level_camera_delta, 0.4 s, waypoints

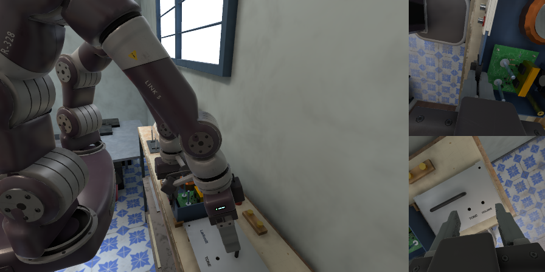R 67 334 313, 30 95 3, 7 1 -100, 61. L -80 408 518, -1 100 -1, 93 1 37, 8. Base. Camera 1336, 2 38 93, 100 -5 0

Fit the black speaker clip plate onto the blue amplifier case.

R500500500 L501503500500500500492
